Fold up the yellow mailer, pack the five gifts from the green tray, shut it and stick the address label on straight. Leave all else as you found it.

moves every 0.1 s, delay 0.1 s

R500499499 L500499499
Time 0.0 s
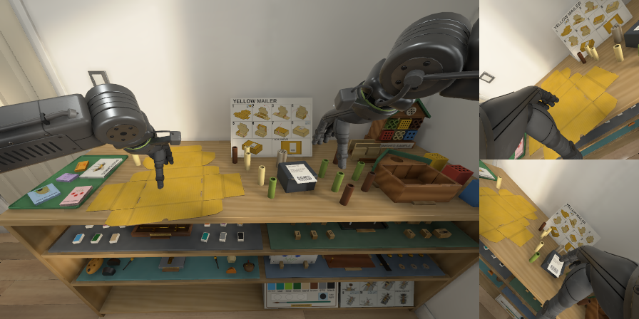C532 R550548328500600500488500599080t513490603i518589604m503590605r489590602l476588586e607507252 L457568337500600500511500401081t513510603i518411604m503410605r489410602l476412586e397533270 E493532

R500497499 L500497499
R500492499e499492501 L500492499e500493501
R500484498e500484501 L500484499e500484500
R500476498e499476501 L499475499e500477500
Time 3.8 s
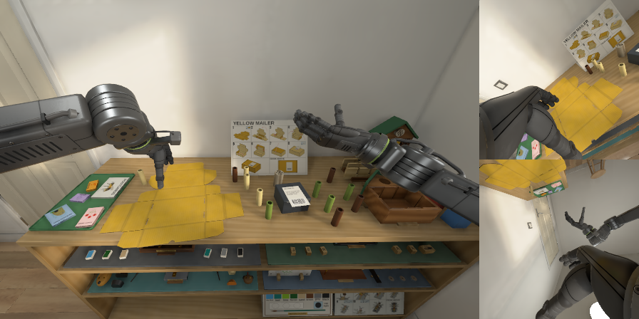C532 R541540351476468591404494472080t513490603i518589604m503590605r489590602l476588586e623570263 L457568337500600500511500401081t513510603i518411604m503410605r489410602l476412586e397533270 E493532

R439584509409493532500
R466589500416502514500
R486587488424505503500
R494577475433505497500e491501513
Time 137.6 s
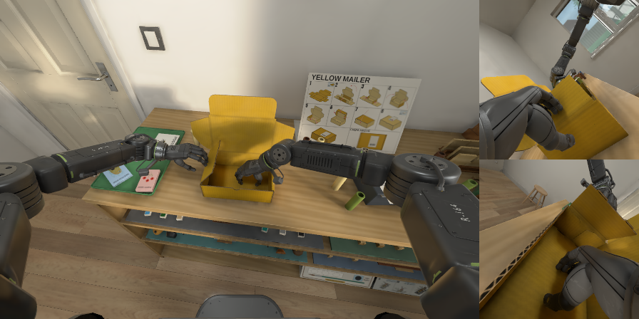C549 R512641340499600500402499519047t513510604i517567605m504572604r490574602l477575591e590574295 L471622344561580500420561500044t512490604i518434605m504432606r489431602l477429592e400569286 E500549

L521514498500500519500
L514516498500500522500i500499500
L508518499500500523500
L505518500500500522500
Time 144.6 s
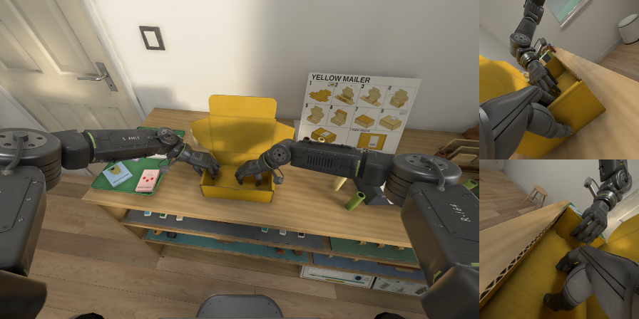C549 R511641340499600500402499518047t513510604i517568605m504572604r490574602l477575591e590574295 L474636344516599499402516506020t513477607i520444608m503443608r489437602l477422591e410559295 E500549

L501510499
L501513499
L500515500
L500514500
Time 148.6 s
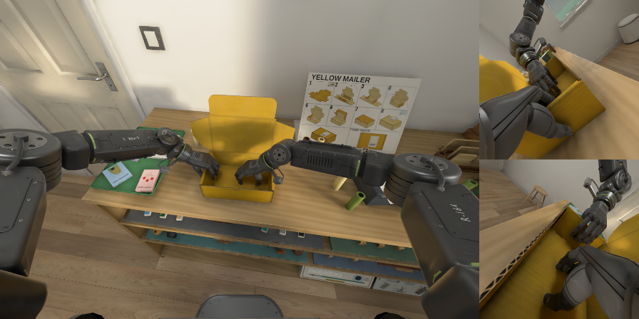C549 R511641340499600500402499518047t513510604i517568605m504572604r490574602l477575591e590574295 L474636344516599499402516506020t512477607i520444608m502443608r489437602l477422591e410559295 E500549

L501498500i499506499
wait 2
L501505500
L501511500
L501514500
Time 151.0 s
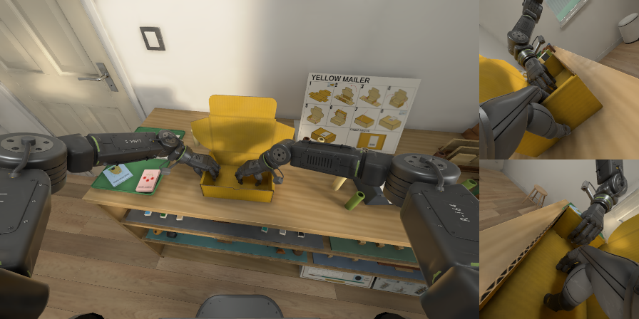C549 R512642340499600500402499519047t513510604i517567605m504572604r490574602l477575591e590574295 L474639344517599499402517506021t512475606i519441608m502441609r489437602l477422590e411561296 E500549

L502492500
L502490500
L502490499
L502491499i499509498
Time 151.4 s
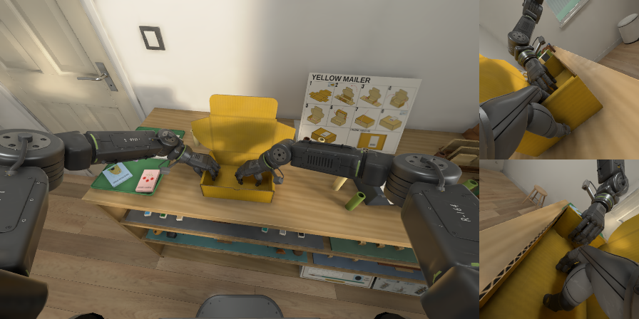C549 R512641340499600500402499518047t513509604i517567605m504571604r490574602l477575591e591574294 L474637344516599499402516506017t512474606i519444607m502443609r489437602l477421590e410559295 E500549

Li499508498
Lt505472488
hold
Li499508497
hold
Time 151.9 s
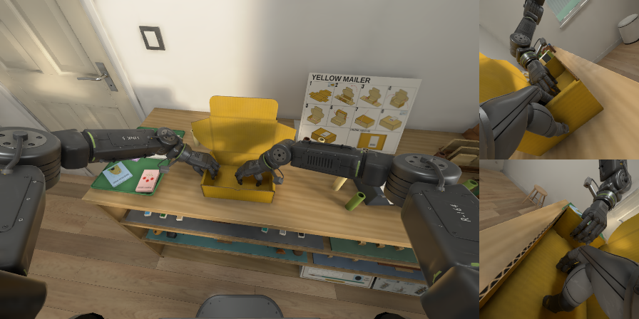C549 R512642340499600500402499519050t513508604i517569605m504572604r490574602l477575591e591574294 L474636344516599499402516506015t510471606i519444607m503443609r489437602l477421590e410558295 E500549

Lt501489496i499504498m501503496
Lt502486494i499517494m501511496
Lt503485494m501511497
Lt503481493
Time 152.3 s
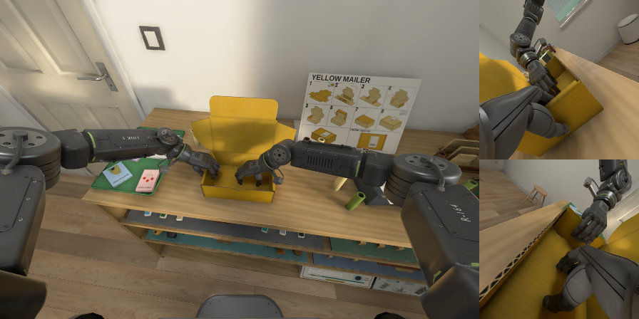C549 R512642340499600500402499519050t513508604i517569605m504572604r490574602l477575591e591574294 L474636344516599499402516506016t510473606i518445606m503444607r489437602l477421590e410558295 E500549

Lt504475491
Lt505470489m500508497
hold
Lm500509496
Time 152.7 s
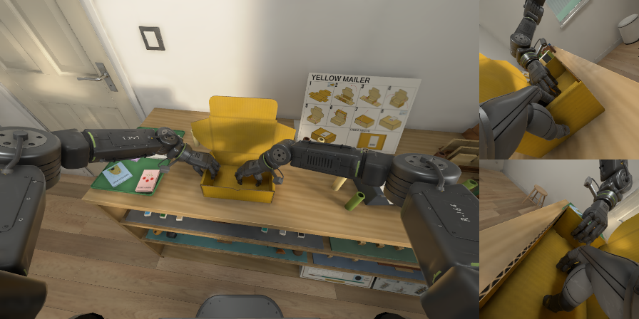C549 R511642340499600500402499518050t513508604i517570605m504573604r490574602l477575591e590574294 L474636344516599499402516506014t511474606i519448606m503446608r489437602l477421590e410558295 E500549

hold
hold
hold
hold
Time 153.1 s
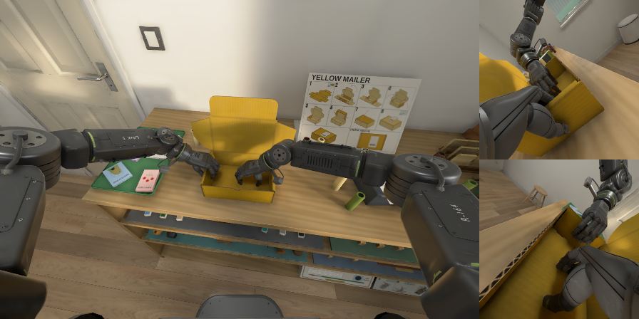C549 R512642340499600500402499519050t513508604i517569605m504572604r490574602l477575591e591574294 L474636344516599499402516506012t511472606i519448606m503447607r489437602l477421590e410558295 E500549

hold
hold
hold
Lt501491497i499505500m501504498
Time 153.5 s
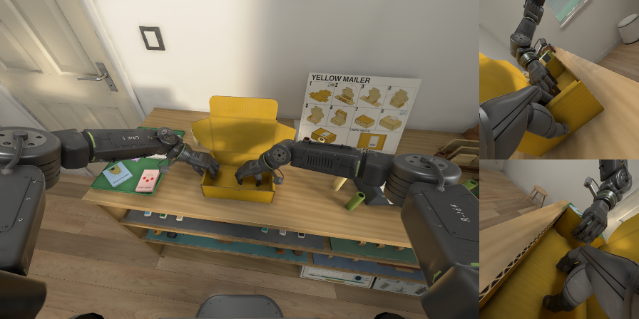C549 R512642340499600500402499519050t513508604i517569605m504572604r490574602l477575591e591574294 L474636344516599499402516506012t511472606i519448605m503447607r489437602l477421590e410558295 E500549

Lt502485495i499516493m501514493
Lt503479492
Lt504474491m501512494
Lt505470489i498513494
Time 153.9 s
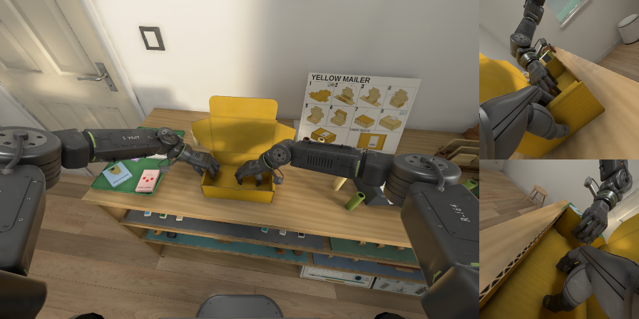C549 R511642340499600500402499519050t513508604i517570605m504573604r490574602l477575591e590574294 L475636344516599499402516506010t511474606i519452604m503451605r489437602l477421590e410558295 E500549

Lt505467487
Lt505468487m500508496
hold
hold
hold
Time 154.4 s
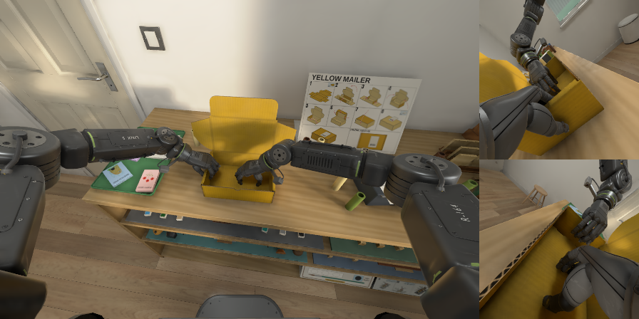C549 R512642340499600500402499519050t513508604i517569605m504572604r490574602l477575591e591574294 L474636344516599499401516506004t511470606i519454604m504453604r489437602l477421590e410558295 E500549

hold
L503503499
L503507499
L503511499
L502514499
L503516499499501501500t500492497
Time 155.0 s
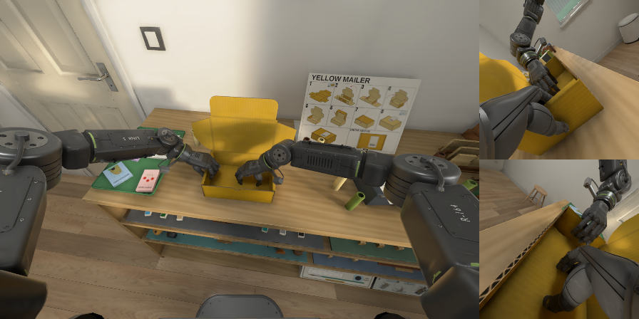C549 R512642340499600500402499519050t512508604i517569605m503572604r490574602l477575591e591574295 L474637344516599500402516506004t511470606i519454603m504453604r489437602l477421590e411559296 E500549

L503518499499501503500t501489495
L503516500500500506500t502490495
L502511500501500509500t503485494i498509495m500507496
L502508499501500511500t504479492i498510495m500507496
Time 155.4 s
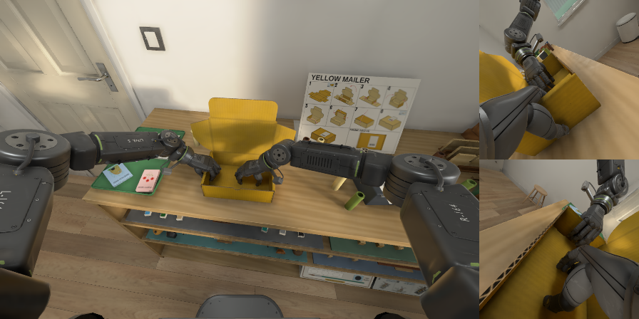C549 R511642340499600500402499519050t512508604i517570605m504573604r490574602l477575591e590574295 L475640344512599499401512506005t510474605i519457602m504456603r489437602l477421590e413559298 E500549

L501507499500500511500t505474490i498511494m500507496
L501507500500500508500
hold
hold
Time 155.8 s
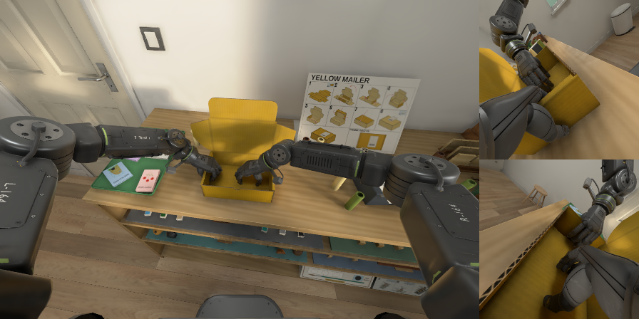C549 R511642340499600500402499519050t512509604i517570605m504573605r490574602l477575591e590574295 L475641345501600501400501506004t510474605i520458601m503457601r489437602l477421590e416555300 E500549

L499506499
hold
L499507499499501499500t503480494i498508496m500505498
R502507499 L498506500499501491500t501493498i499503499m500502499l500499500
R502504499 L497504500498501484500t500501500i500499500m500499500r500499500
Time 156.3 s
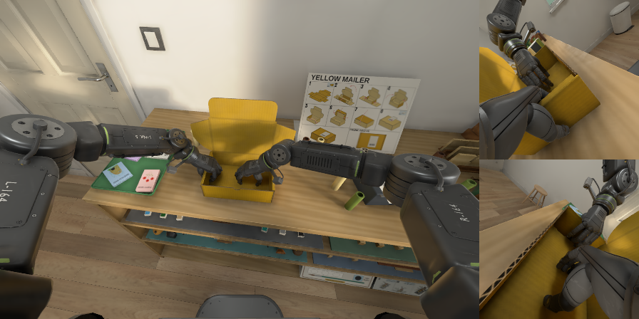C549 R511642340499600500402499519050t512509604i517570605m504573605r490574602l477575591e590574295 L475641344503600500400503507004t511475605i521459601m503457602r489437602l477421590e415557299 E500549

R501500499 L497501500499501485500t500501500i499498500m500498500r500498500
R501494498 L497497500t500501500i500498500m500498500r500497500l500498499
R501486498 L498494499500500497500t500501500i500498500m500498500r500497500l500497499
R501475498t500498500i500501500 L500491498t500504499i501493501m500492501r500494500l500495498
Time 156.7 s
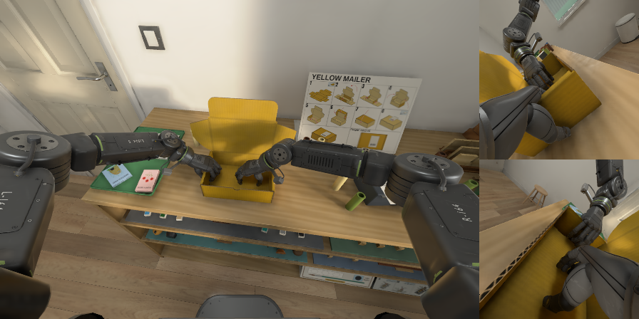C549 R512641339500600500402500518053t512507604i517572605m504573605r490574602l477575591e591574294 L475640344515599499401515508010t511478605i520456602m503455602r489435602l477420590e412561295 E500549

R500465498i500501500 L500484497t501510499i501483503m500485503r500490500l500493496
R500456498e505477503 L500478498t502514499i500479503m500481503r500486500
R500450499e505474503 L500469499t502514500i498479502m500480502r500487500
R501447498e506472502 L500461499
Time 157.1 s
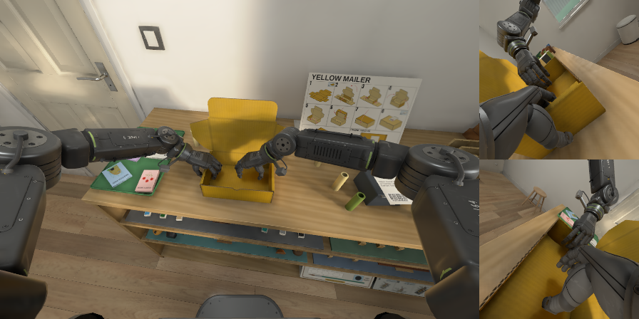C549 R512628339500600500402500518054t512506604i517573605m504573605r490574602l477575591e593568294 L475635343516599499402516507037t512488604i521438605m503438605r489423603l477415587e410558295 E500549

R503445494500501500500 L500455499i497493500m500492500r500498500
R507445489 L498453498501499497500r500502500
R522455484500505501500 L490459494507494486500r500504500
R537469480500508502500 L480467489514487475500r500505500
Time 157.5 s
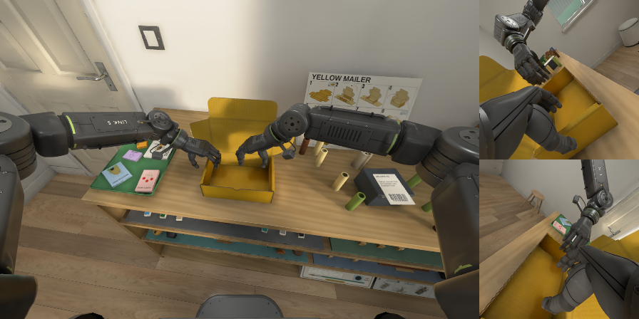C549 R513609336500600501402500520055t512506604i517573605m504573605r490574602l477575591e597558293 L474619343518598500402518507054t513495605i518428605m503428605r489419603l477415587e407549293 E500549

R549482478501510503500e546491461 L471473486518480471500i500499500r500505500
R554489478501511503500 L469475486519474473500r500505500l499498499
R557493479501511503500 L471478486516471479500l499499500
R559495480500511503500 L474481487512469485500l499500500
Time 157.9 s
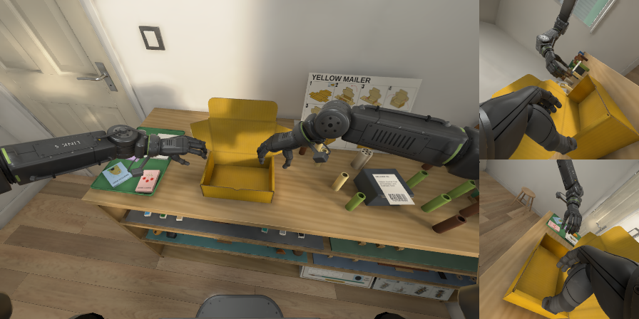C549 R530602330496600503405496532055t512506604i517573605m504573605r490574602l477575591e612554281 L466608340545585528413549491055t513495605i518427605m503427605r489425602l477414587e388555275 E500549

R559496480500512503500 L476484487507468492500l500502501
R559496480501512502500 L478486488502469498500l500503502
R558495479501512502500 L481488488497472503500l500503502
R558495479501511502500e515498462 L484490489492476506500l500504502e494473487
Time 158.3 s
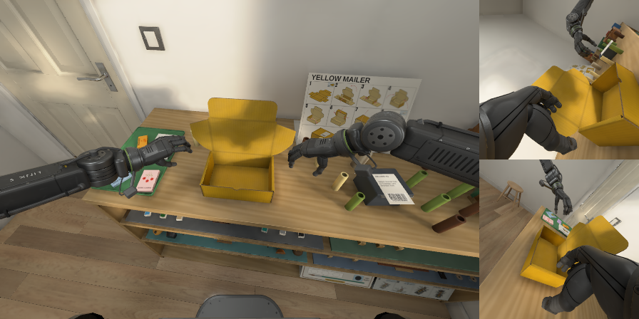C549 R553600322493600505412491546055t512506604i517573605m504573605r490574602l477575591e627554256 L457602337534579551428557460055t513495605i518427605m503427605r489426603l476416588e377557254 E500549

R558495479500512503500e516496440 L486494490488480509500l501504502e499469495
R558495479501512503500e511497440 L487499490483486512500l501504502e501471502
R559495479501512503500e507497440 L488503490480493514500l500504501e503470508
R555495480501511502500 L489506490478499514500l500504501e506471512
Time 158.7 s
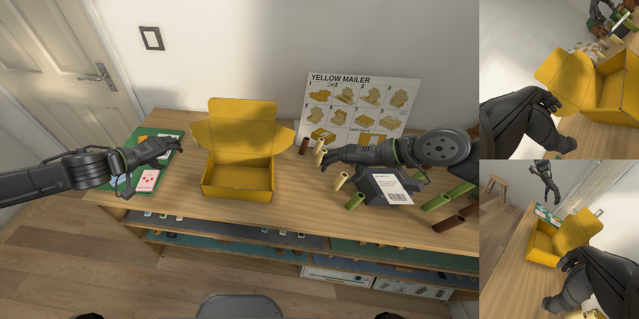C549 R570598316490599507419488557055t512506604i517573605m504573605r490574602l477575591e631553240 L451601334516588544432542440055t513495605i518427605m503427605r489426603l477421590e376550252 E500549

R538496486 L489509490477506514500l500503501e508473515
R518498493500504501500 L490510491476512512500l500502501e510481519
R505500498 L491512492477519510500e509494520
L493512493479523507500e508506521
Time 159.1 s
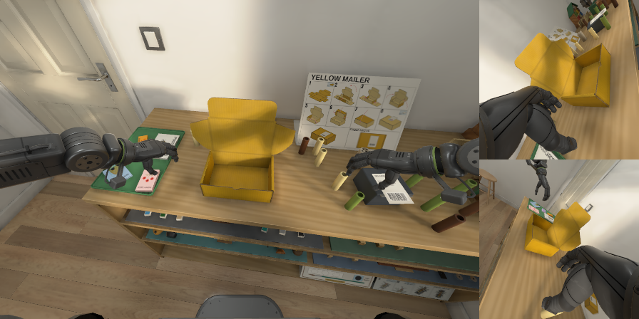C549 R583597312489599509424486564055t512506604i517573605m504573605r490574602l477575591e632552226 L446605329501599513421509440055t513495605i518427605m503427605r489426603l477425592e379540259 E500549

L496508494485519503500e505508515
Le503506509
hold
hold
